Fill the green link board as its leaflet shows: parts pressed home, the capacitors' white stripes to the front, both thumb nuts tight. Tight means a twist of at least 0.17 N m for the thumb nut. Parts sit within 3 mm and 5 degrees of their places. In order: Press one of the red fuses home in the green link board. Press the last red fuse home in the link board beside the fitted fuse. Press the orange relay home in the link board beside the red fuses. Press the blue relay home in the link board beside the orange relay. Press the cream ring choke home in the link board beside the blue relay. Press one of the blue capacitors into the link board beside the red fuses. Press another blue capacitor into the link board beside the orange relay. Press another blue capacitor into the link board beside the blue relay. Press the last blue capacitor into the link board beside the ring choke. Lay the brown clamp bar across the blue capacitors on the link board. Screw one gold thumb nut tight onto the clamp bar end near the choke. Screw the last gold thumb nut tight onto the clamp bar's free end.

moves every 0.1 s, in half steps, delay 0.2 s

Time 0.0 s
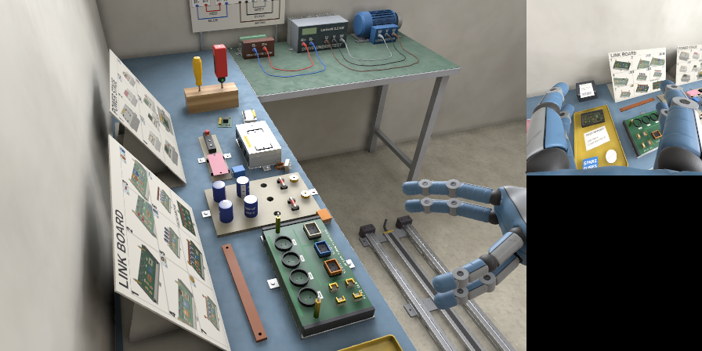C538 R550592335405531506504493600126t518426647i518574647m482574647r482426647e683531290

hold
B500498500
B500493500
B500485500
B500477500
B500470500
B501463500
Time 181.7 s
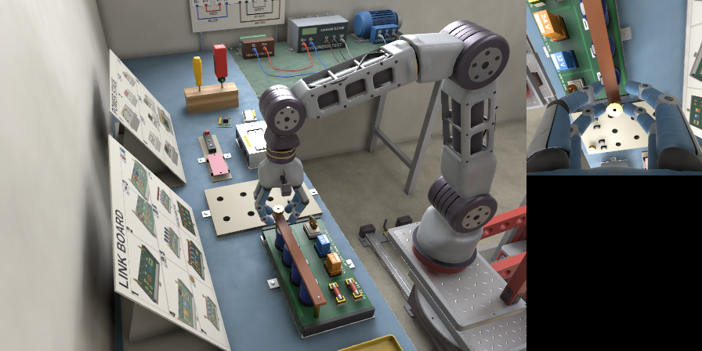C538 R508652411501600493405499467031t518476647i518523647m482521646r482478646e597572436

R513502512500380498500
R508500513500380500500m500501500
R506500517500382500500
R502500518500382500500
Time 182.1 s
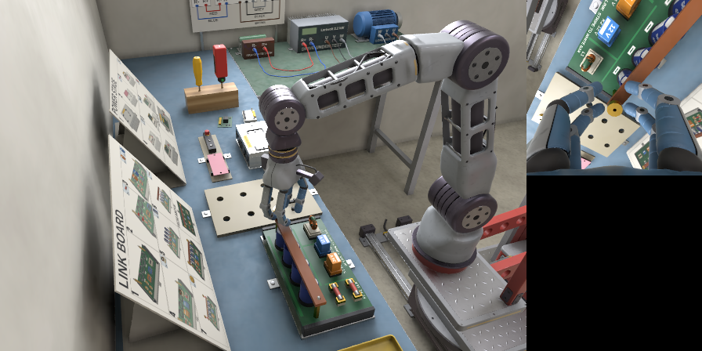C538 R511652413506600497461500408031t518476647i518523647m482523646r482477646e597572436

R498500518500380500500
R496500516500380500500
R492500513500380500500
R488500513500380500500
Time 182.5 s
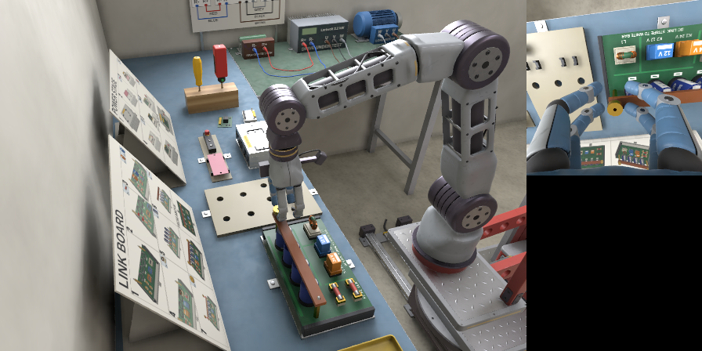C538 R511652417505600503541500409031t518476647i518523647m482523646r482477646e597572436

R487500510500380500500
R485500508500384500500
R487500504500400500500
R488500500500422500500
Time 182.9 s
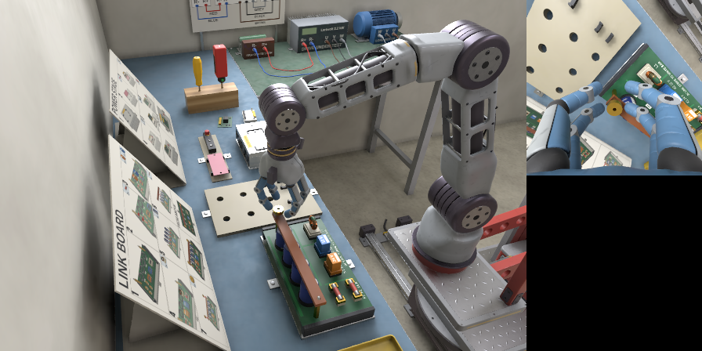C538 R508652419502600506592501460031t518476647i518523647m482523646r482477646e597572436

R494500499500454500500
hold
hold
hold
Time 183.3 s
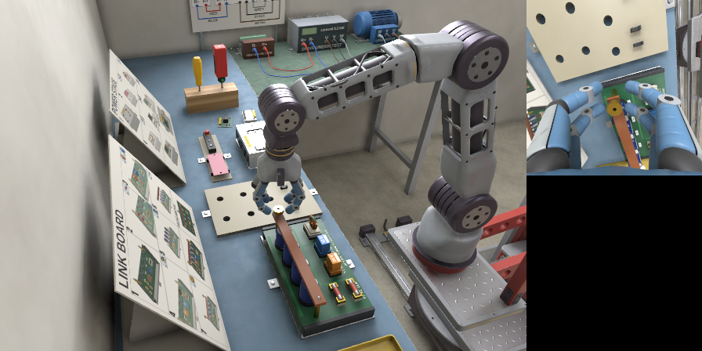C538 R506652419499600506600501506031t518476647i518523647m482523646r482477646e597572436

Rt500503500i500497500m500498500r500503500
R500500500500502502500t500505500i500495500m500496500r500505500
R500500500500504502500t500505500i500495500m500496500
R502500500500510500500t500505500i500495500m500496500r500505500
R504500501500530500500t500504500i500496500m500496500r500504500
R508500501500554500500t500501500i500499500m500499500r500501500
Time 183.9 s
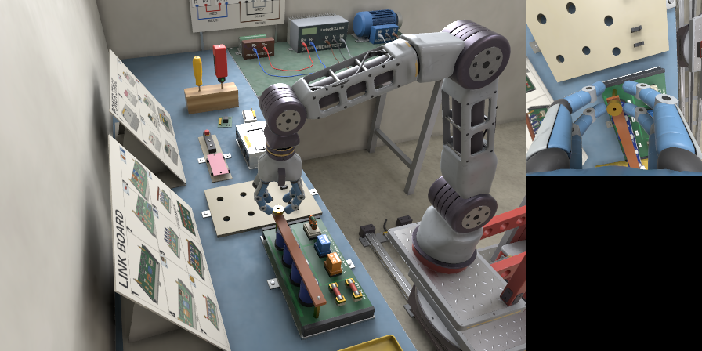C538 R506652419498600506600501504023t518481647i518519647m482520646r482481646e597572436

R512500498500582500500t500507497i500489496m500489496r500512496
R515500496500604498500t500516492i500476488m500476489r500525488
R513500492500616498500t500522488i500469482m500467482r500534481
R512500487500620500500t500514493i500480489m500470484r500532483
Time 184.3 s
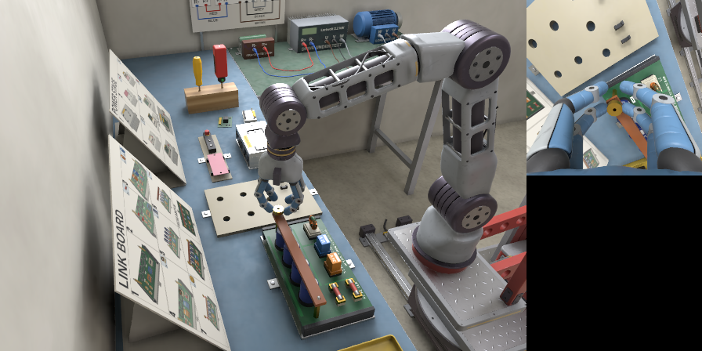C538 R508652419501600506595501470013t518485646i518514646m482518646r482482647e597572436

R510498485502620500500t500506497i500491495m500478490r500523489
R508498483500620500500t500499500i500501500m500487495r500513495
R502498482500620500500t500492503i500510504m500497500r500503499
R500498484500620500500t500492503i500510504m500498500
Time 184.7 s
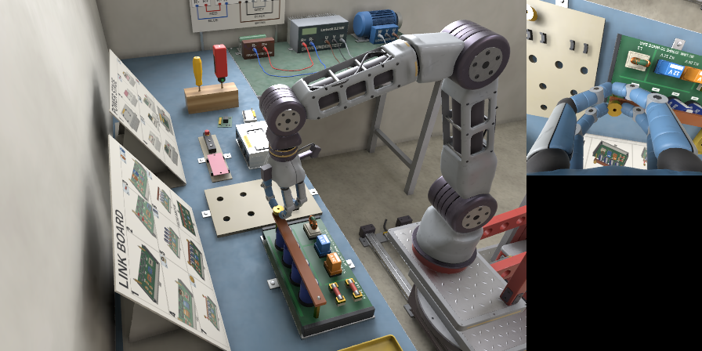C538 R511652416506600503533501406000t518493643i518504641m482517646r482484646e597572436

R496500483500618500500t500498501i500503501m500492497r500509497
R492500485500618500500t500512495i500485493m500477490r500524490
R490500487500620500500t500523487i500469481m500463478r500538478
R487500490500620500500t500524485i500468477m500458472r500543471
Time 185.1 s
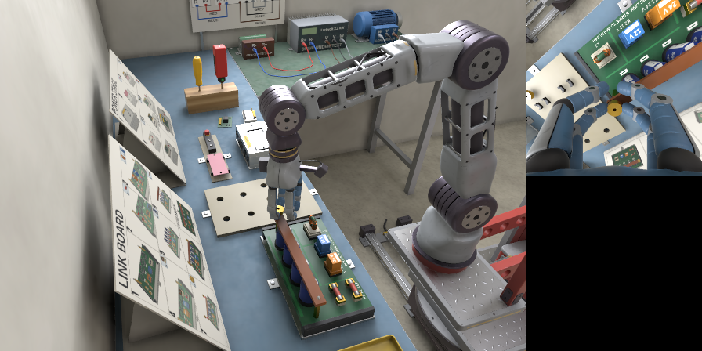C538 R511652413506600498462500407010t518486645i518512644m482518646r482482646e597572436

R485500492500620500500t500516490i500478485m500463478r500538477
R482498496500620500500t500509495i500487493m500471486r500529485
R482498500500620500500t500502498i500496498m500480492r500520491
R482498502500620500500t500495501i500505502m500490496r500511496
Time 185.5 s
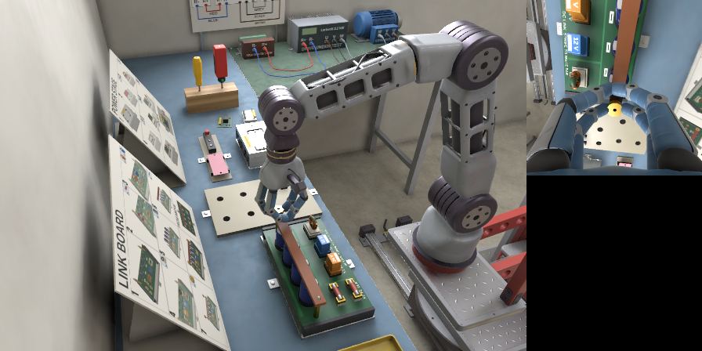C538 R508653411503600493406500465000t518493642i518503640m482517645r482484646e596573436

R483500506500620502500t500490503i500513505m500498499r500503499
R485500510502618500500
R488500513500618500500t500507497i500492496m500481492r500520491
R490500513500620500500t500523488i500470482m500464480r500537479
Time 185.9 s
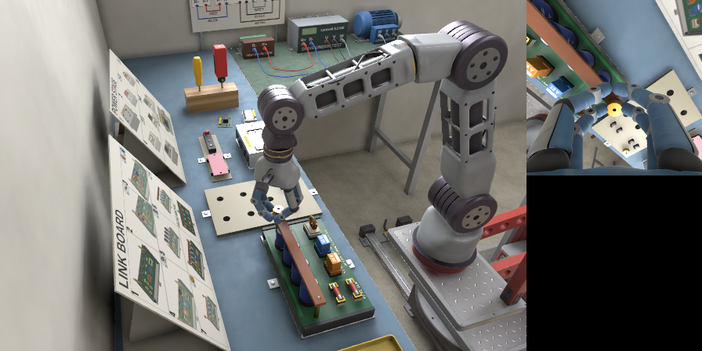C538 R504652411496600493417500556010t518485644i518511644m482518646r482482646e596572436

R494498515500620500500t500528483i500462473m500456471r500545469
R496500518502620500500t500518489i500475482m500460474r500542473
R500500518502620500500t500511494i500484490m500467482r500534481
R504498517500620500500t500505498i500492496m500475489r500526488
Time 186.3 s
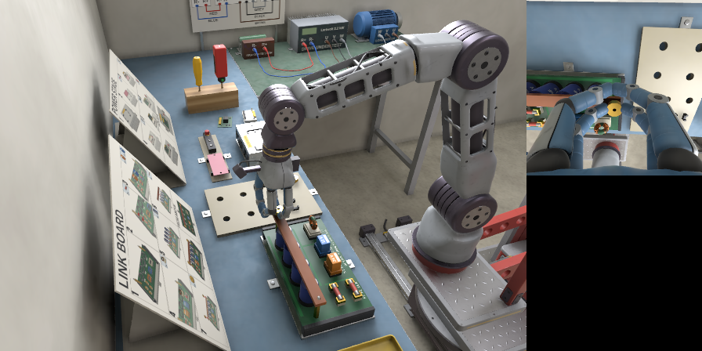C538 R502652414493600497485502599000t518493641i518503639m482516645r482484645e597572436

R508498515500618500500t500498500i500501500m500484494r500517493
R510500513500616500500t500492503i500510504m500494498r500507498
R511500510500598500500t500490503i500514505m500498499r500503499
R509500507500576500500t500498501i500504502m500490496r500512496
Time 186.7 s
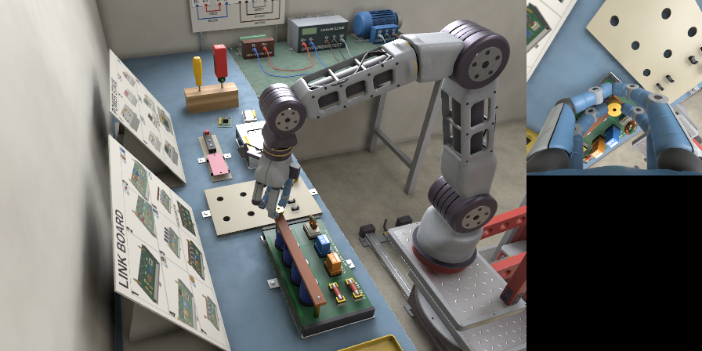C538 R503652417493600503554502584000t518491642i518504640m482517646r482483646e597572436

R506500503500544498500t500516493i500480489m500471486r500530485
Rt500528484i500463474m500457472r500544471
Rt500523486i500468477m500456471r500545469
Rt500514492i500480487m500463478r500538477
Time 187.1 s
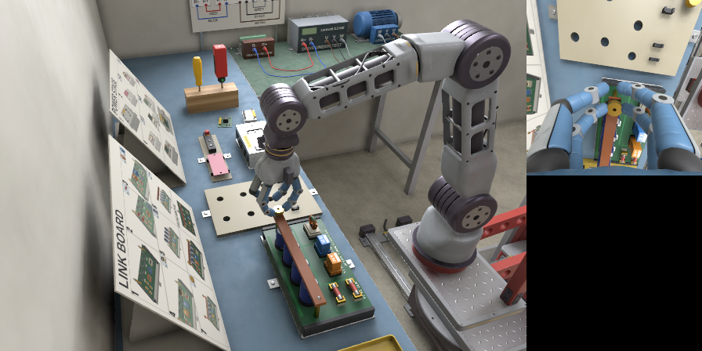C538 R505652419495600505590502543001t518490642i518507641m482517645r482483646e597572436

Rt500508496i500488494m500471485r500530484
Rt500505497i500492496m500474487r500528486
R500500500500498500500t500495501i500505502m500486495r500515494
R500500500500496500500t500484504i500520506m500501500r500499499
R500500500500496500500t500481505i500524507m500507501r500493501
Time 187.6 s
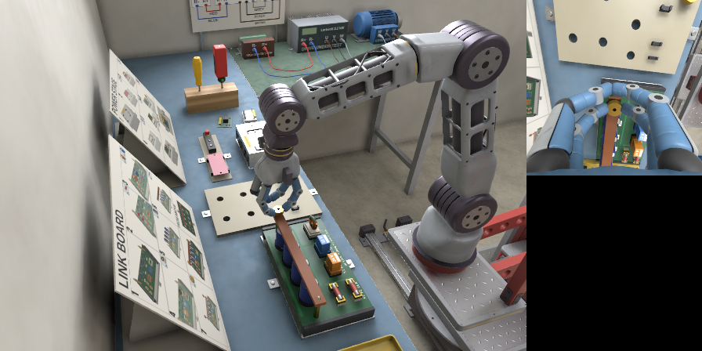C538 R505652419496600506591501542000t518492641i518503639m482516645r482484646e597572436

R498500498500482500500t500487504m500507501r500493501
R494498497500460500500i500508502m500506501r500494501
R491498495500430500500t500500501m500502500r500498500
R489498490500404500500t500501500i500499500
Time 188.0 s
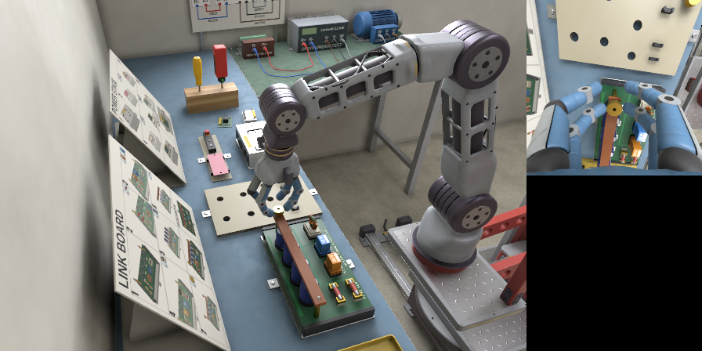C538 R504652419495600505586501551036t518473646i518526646m482523646r482477647e597572436

R490498487500388500500t500502500
R494498485500382502500
R496498483500380502500i500499500
R500498482498380500500t500501500i500499500
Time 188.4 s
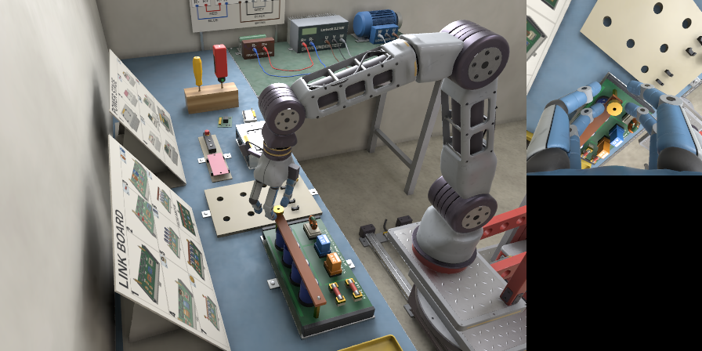C538 R502652417493600502536501593035t518475647i518526647m482524646r482476647e597572436

R502500482500382500500i500499500
R508500485500382500500i500499500
R510500487500380500500t500501500i500499500
R512500487500380500500i500499500
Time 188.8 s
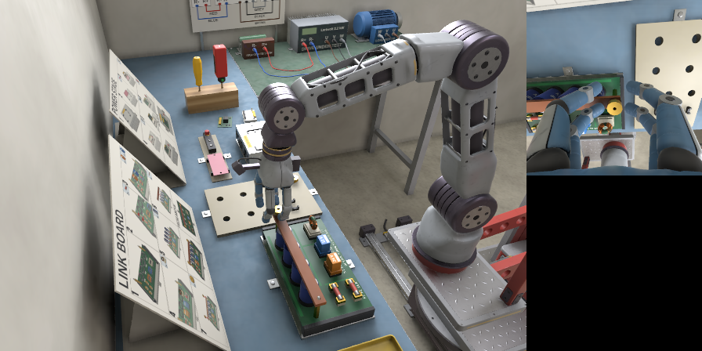C538 R503652413493600496455500590033t518476647i518525647m482524646r482476647e597572436

R515500492500380500500
R517500494500380500500
R516500498498380498500
R518500502500382498500
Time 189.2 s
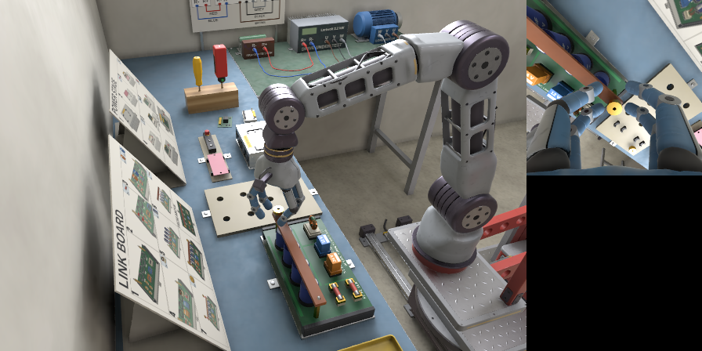C538 R505652411497600493407500537031t518477647i518524647m482524646r482476647e597572436

R517500506500382500500
R515500508500380500500
R513500512500380500500
R510500513500380500500
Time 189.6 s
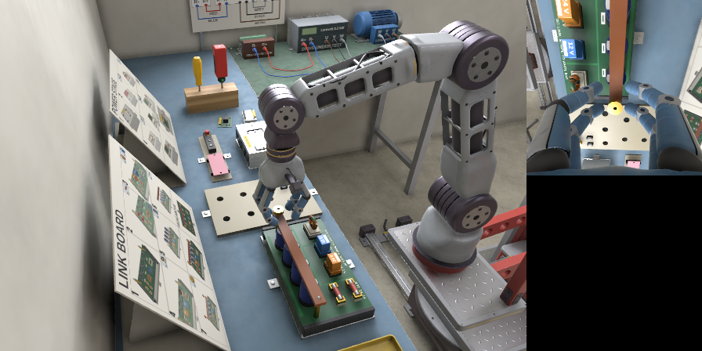C538 R509652411504600494415500447031t518477647i518524647m482524646r482476647e597572436

R508500515500382500500
R502500516500380500500
R500500518500380500500
R496500518500380500500
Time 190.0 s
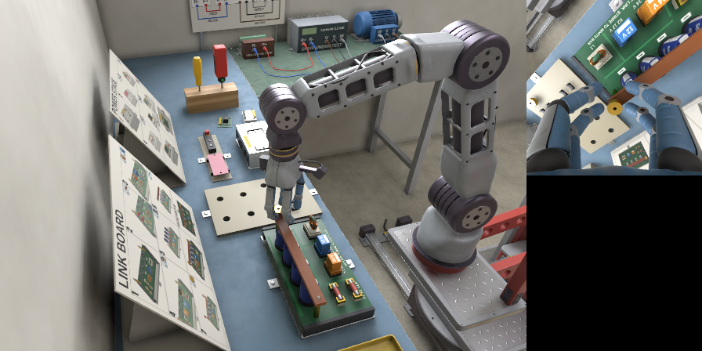C538 R511652414506600499482500402031t518477647i518524647m482524646r482476647e597572436

R494500515500382500500
R490500513500382500500
R488502513500380500500
R485504508500380500500
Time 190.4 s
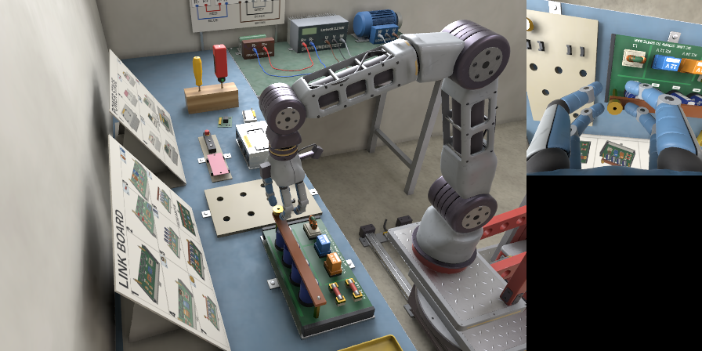C538 R510652418504600504561501421031t518477647i518524647m482524646r482476647e597572436

R485504506502392500500
R488502502502412500500
R492500499500442500500
R496500499500472500500
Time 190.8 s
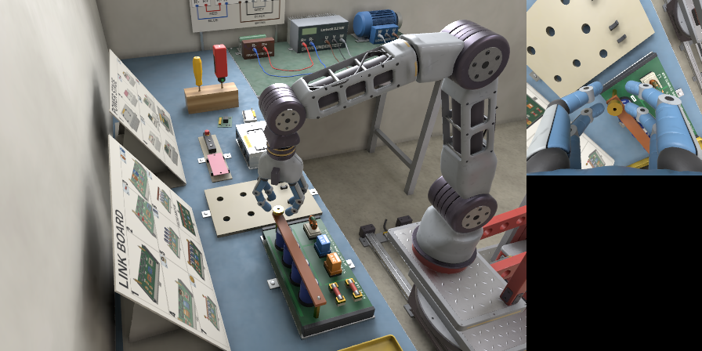C538 R507652419500600507599501487031t518477647i518524647m482524646r482476647e597572436

hold
hold
hold
Rt500503500i500497500m500497500r500503500
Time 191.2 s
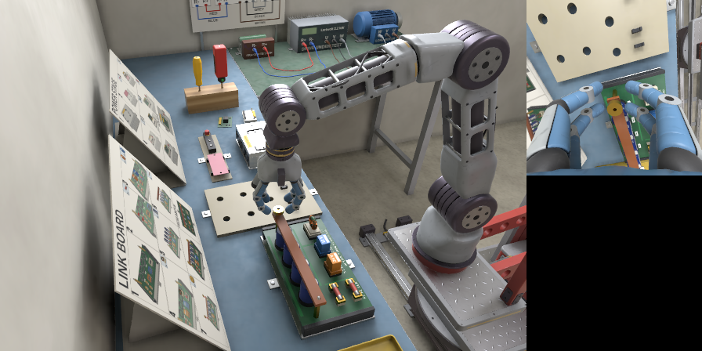C538 R506652419498600507600501506031t518477647i518524647m482524646r482476647e597572436

R502500500500502500500t500505500i500495500m500496500r500505500
R502500500498504500500t500505500i500495500m500496500r500505500
R502500500498510500500t500505500i500495500m500496500r500505500
R504502499500530500500i500496500m500496500r500501500
R508500499500554500500i500497500m500496500
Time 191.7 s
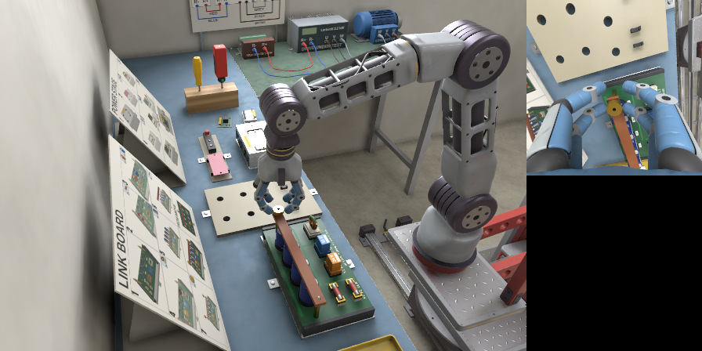C538 R507652419499600506600501504021t518482647i518519647m482520646r482480647e597572436

R512500498500582500500t500507497i500489496m500489496r500513496
R515500496500604500500t500517492i500476488m500476489r500527488
R513500490500616500500t500522488i500469481m500466481r500536480
R514500488500620500500t500493503i500509504m500498500r500502500
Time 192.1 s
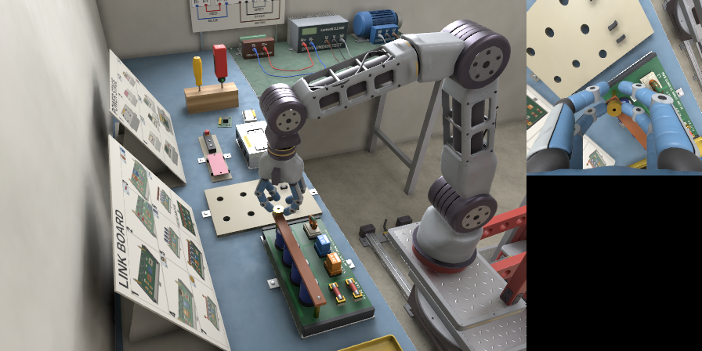C538 R508652419501600506592501461006t518488645i518510644m482517646r482482646e597572436

R510500485500620500500m500498501
R506500483500620500500
R502500482498620500500r500504500
R500500482498620500500m500496500
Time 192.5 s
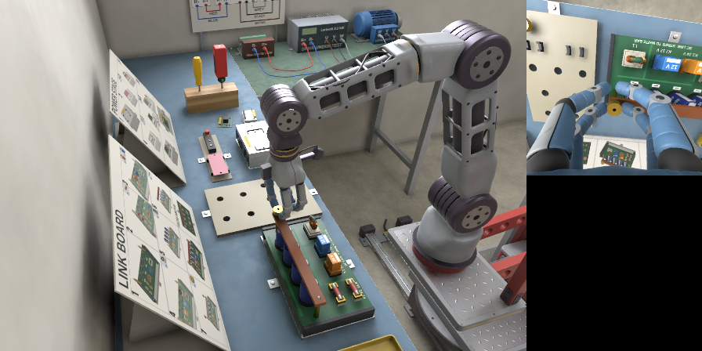C538 R511652416505600502523501403011t518486646i518513646m482518647r482482647e597572436

R496502483500620498500m500496499r500506499
R492502485500618498500m500495499
R490502487500618500500m500494498r500506498
R487500488500620500500r500507498
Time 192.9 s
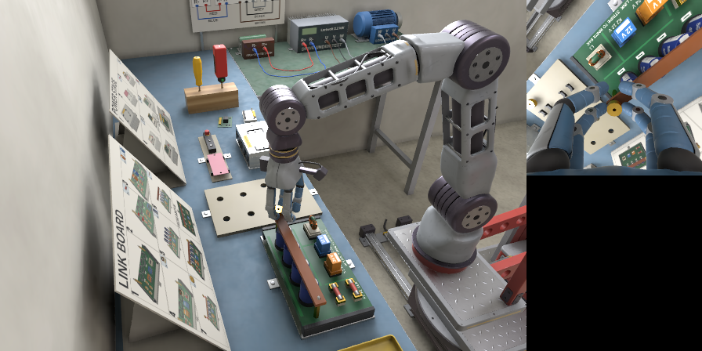C538 R510653412506600496444500417014t518485646i518515646m482518648r482482648e596572436

R485500492500620500500
R482500496500620500500m500493498r500507498
R484500500500620500500m500492497r500508497
R484502502500620500500
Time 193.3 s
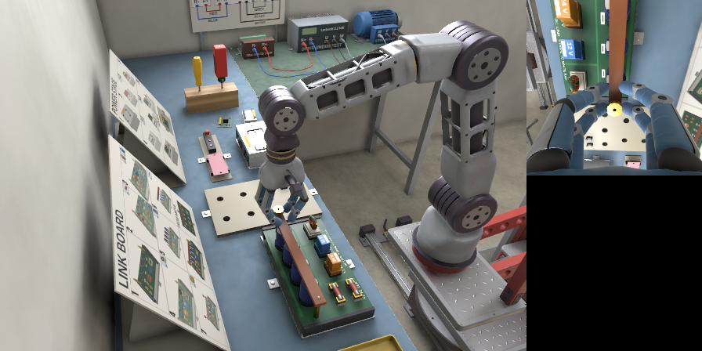C538 R507652410501600493401500486014t518485646i518515646m482518648r482482648e596573436

R485500506500620500500m500491497r500508497
R485500508500620500500r500509497
R488500513500620500500m500490496
R490500515502618500500
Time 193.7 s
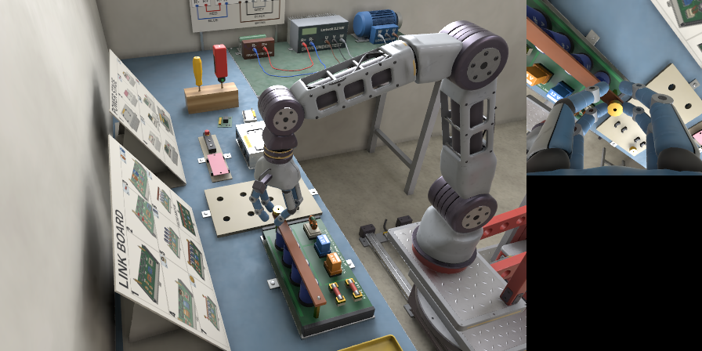C538 R504652411496600494417501555014t518485646i518515646m482518647r482483647e596573436

R494500517502618500500m500489496r500509497
R498500516500620500500
R502500518500620500500m500488496r500510496
R504500517500620500500
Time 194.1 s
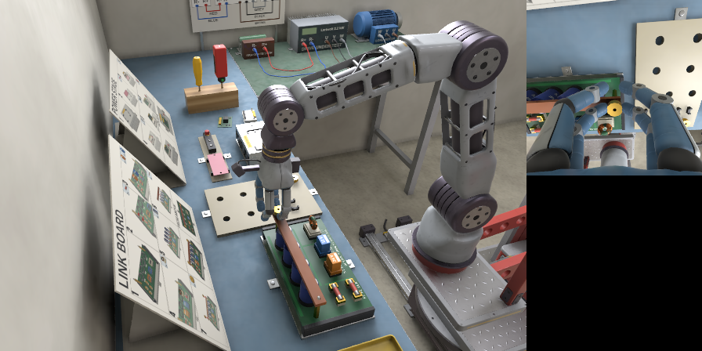C538 R502653415493600499495501600014t518485646i518515646m482518647r482483647e596573436

R508500515502620500500m500488496r500511496
R512500514502616500500m500488496
R511500510500598500500m500487496r500512496
R509500505500576500500
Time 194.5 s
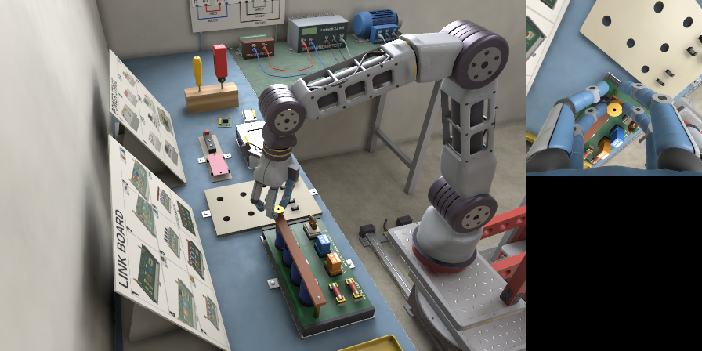C538 R503653418494600503563501578014t518485646i518515646m482517647r482483647e597572436

R506500501500544500500r500513496
Rm500487495
Rm500486495r500514495
hold
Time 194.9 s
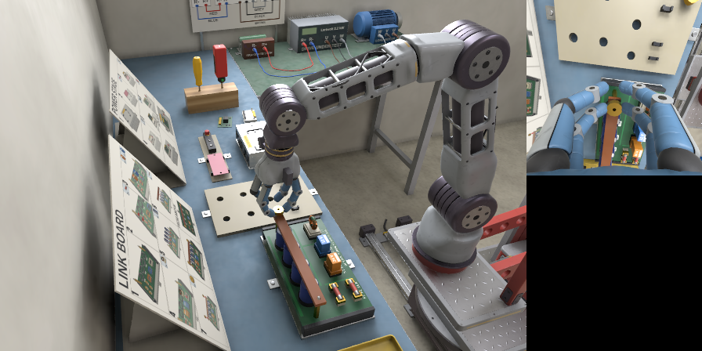C538 R505653419496600506591502542014t518485646i518515646m482517647r482483647e597572436

hold
Rt500495500i500505500m500490495r500510495
R500500500500496500500t500492501i500508501m500494496r500506496
R500500500500494500500t500493500i500508500m500496495r500504496
R500498498500490500500t500496500i500505500m500497496r500503497
R497498496500472500500m500498498r500503498
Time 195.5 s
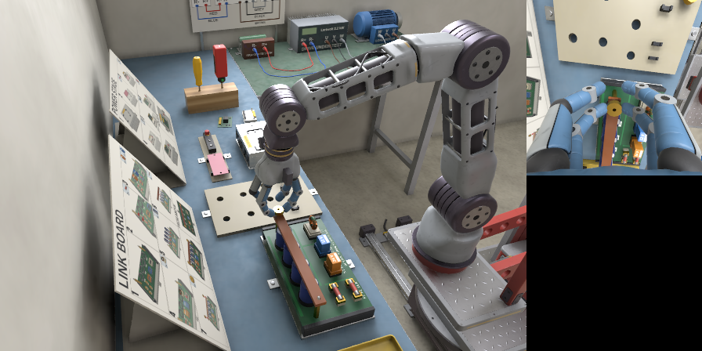C538 R505653419496600506590501543025t518479647i518520647m482517646r482482646e597572436

R493496495500446500500m500499499r500502498
R491496493500416500500m500499500r500501499
R489496489500394500500m500501500r500501500
R492498485500384500500m500501501r500500501
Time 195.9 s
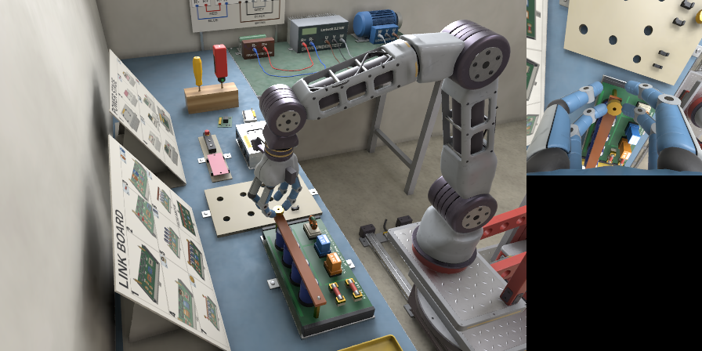C538 R504652418494600505576501565031t518477646i518523647m482518644r482481644e597572436

R494500483500380500500m500502501r500499501
R498500484500380500500r500497501
R500500484500380500500m500503501r500496501
R504500484500380500500m500503501
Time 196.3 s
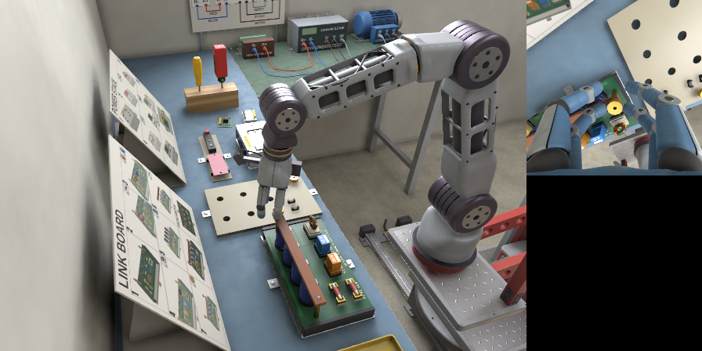C538 R502652415492600499495501600031t518477646i518523647m482521645r482480645e597572436

R508500485500380500500r500498501
R512500487500382500500
R515500490500382498500
R517500492500380498500
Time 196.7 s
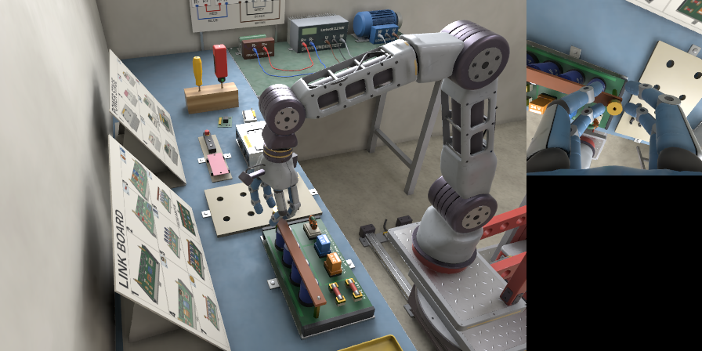C538 R504652411495600494423499564031t518477646i518523647m482523646r482477647e597572436

R517500496498380500500
R516500500498380500500
R518500504500382500500
R515500506500380500500
